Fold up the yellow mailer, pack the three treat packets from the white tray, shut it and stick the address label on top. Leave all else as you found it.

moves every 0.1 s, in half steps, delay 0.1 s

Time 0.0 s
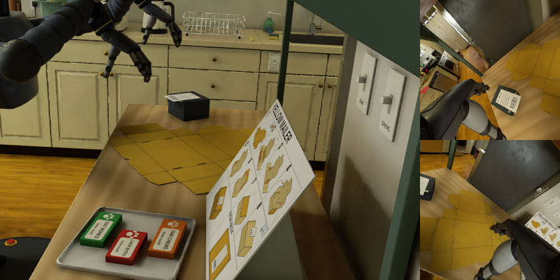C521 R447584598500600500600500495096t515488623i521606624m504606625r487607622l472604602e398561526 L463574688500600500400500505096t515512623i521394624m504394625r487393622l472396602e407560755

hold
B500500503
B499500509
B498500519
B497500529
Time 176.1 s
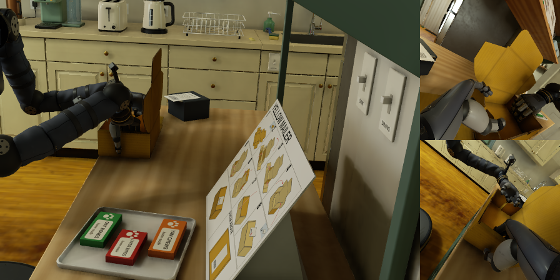C521 R444635584500600506504494600005t516536621i520555622m505557622r488561620l472563610e391610505 L446623637498523403401512505061t525488625i524414626m510411625r490459564l479461559e347636689

R502498503513500498500t503526488i500484494m500493498l500494499
R502498503514500500500t503528488i499483494m500492498l500495500
R502500503513498501500t503528487i498482493m500490497r500499500l500495500
R504500502513500501500l501497499
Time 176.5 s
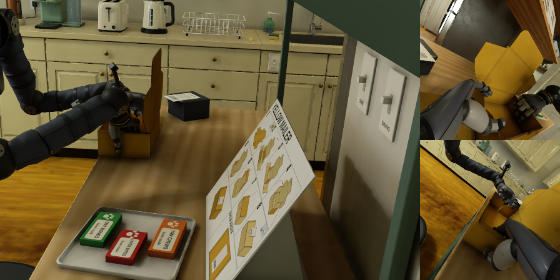C521 R444634584501599514504486599004t516536622i521554624m504555623r488559620l472557609e389612504 L446623637498523403401512505061t525488625i524414626m510411625r490459564l479461559e346636689

R506498501513500498500t505530486i503482492l502496499
R504498499513500498500
R504498499513502498500
R502500499512502499500t503529486m501490494r500499500
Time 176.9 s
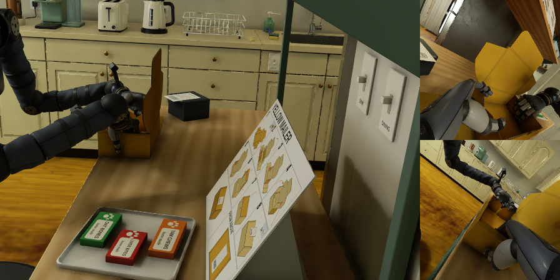C521 R444634584501597524503476597003t516536622i522554625m503555624r488558620l472557610e386614502 L446623637498523403401512505061t525488625i524414626m510411625r490459564l479461559e346636689

hold
R504498499
hold
hold
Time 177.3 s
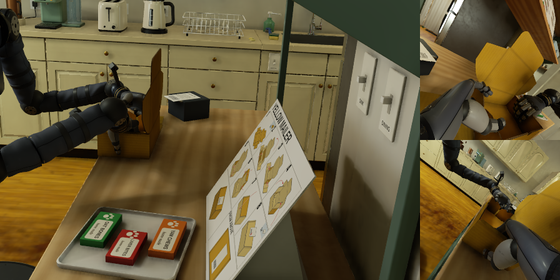C521 R443634584501596527502473596003t516536622i522554625m503554624r488557620l472557610e385615502 L446623637498522403401512505061t525488625i524414626m510411625r490459564l479461559e346636689

R504502502494502502500
R505506504486502500500
R505508504481502501500m502489493r500499500
R503512505481502501500
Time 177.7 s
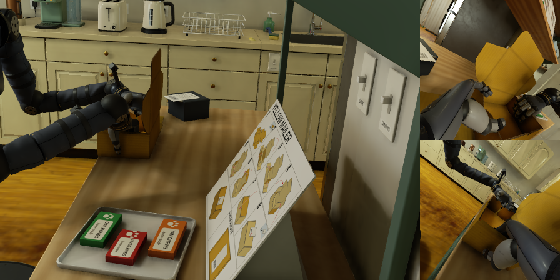C521 R444634584501598519503481598003t517536622i522554625m503554624r488557620l473556610e388613503 L446623637498523403401512505061t525488625i524414626m510411625r490459564l479461559e347636689

R503514505479502502500
R503516505479502502500
R503520505478500503500
R503522505478500503500
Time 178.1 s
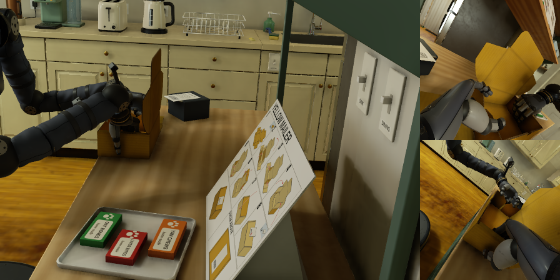C521 R444635584501600505504495600003t517535622i522553624m504554623r488556620l473554610e393609506 L446623637498523403401512505060t525488625i524414626m510411625r490459564l479461559e347636689

R505524504479500502500
R504528502481500503500
R503532501485500503500t503531485i497484492m500494498r500499500l500499499
R503536501
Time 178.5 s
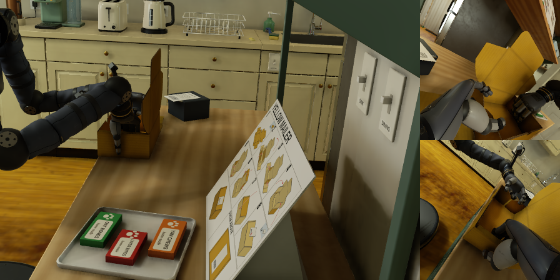C521 R444635584500600491503509600003t517534623i522552624m504553622r488556620l473553609e396607509 L446623637498523403401512505061t525487625i524414626m510410625r490459564l479461559e347636689

R502536499495500503500
Rt501533484i493488494r500499500
hold
hold
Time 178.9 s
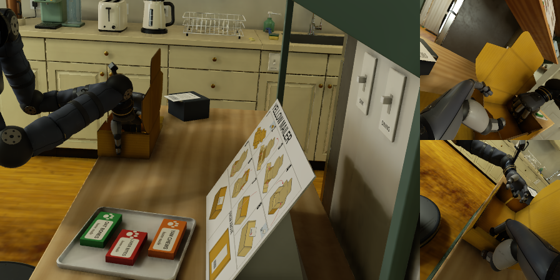C521 R444635585500599489504511599003t519533623i526551623m504551622r488555620l473552608e397607509 L446623637498523403401512505061t525488625i524414626m510410625r490459564l479461559e347636689

Ri498485493r500499500
hold
hold
L502522499
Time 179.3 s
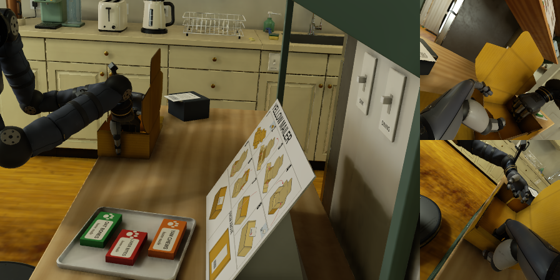C521 R443636584500599489503511599003t516534622i518552623m504553623r488554620l473552608e397607509 L446623637498523403401512505061t525487625i524414626m510410625r490459564l479461559e347636689

L499522498
L499522498
L499522498
L499522498
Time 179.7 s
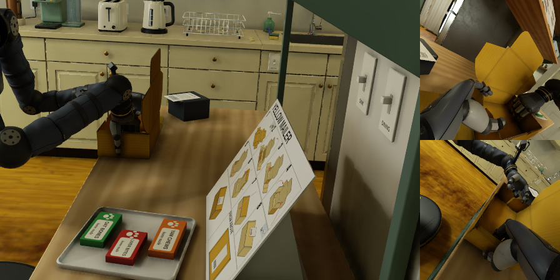C521 R443636584500599489503511599003t516534622i517552623m504553623r488554620l473552608e397607509 L445623637498523403401512505061t525487625i524414626m510409625r490459564l479461559e346636689

L499522498
L499522498
hold
hold
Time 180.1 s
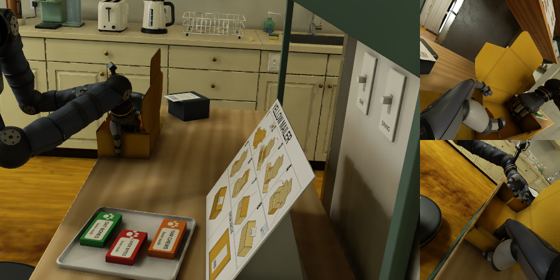C521 R443636584500599489503511599003t516534622i517552623m504553623r488554620l473552608e397607509 L445623637498523403401511505061t525487625i524414626m510408625r490459564l479461559e346636690

Lt490499499i500504499m497509500
Lt490495499i500506500m497511500r500500499l500500499
Lt491492499i500507500m497513500r499500497l500500497
L503522498t491495499i500504500m496510500
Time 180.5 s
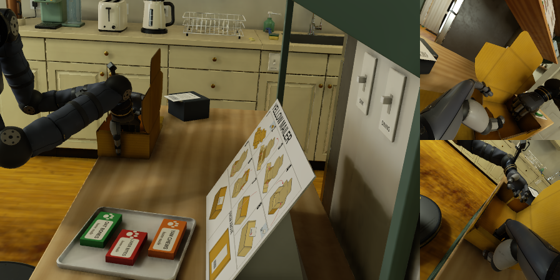C521 R443636584500599489503511599003t516534622i517552623m504553623r488554620l473552608e397607509 L445623637498523403401512505050t525481624i524419626m510412625r490459563l479461558e345636690

Lt491501500r500500497
R504534499494500502500 Lt491505500i500499500r500500497l501499498
R504536499489500502500 Lt491507501m496506500r500499498l500499498
R504540499489500502500 Li500498500m497505500l500499499
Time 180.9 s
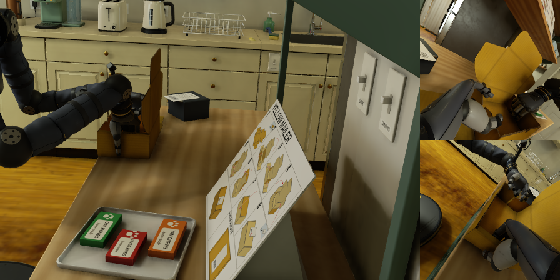C521 R443636584501599487503513599003t516534622i517552623m504552622r488554620l473552608e397607509 L445623637498523403401512505047t524479624i524421625m510414625r490459560l479460555e345636689

R506542498491502504500 Lt491507500r500500501l500500501
R506542498489502505500 Lr500500502
R505544497489500505500 Lt491507500i500499500m497504500r500501503l500501502
R505542497492500503500
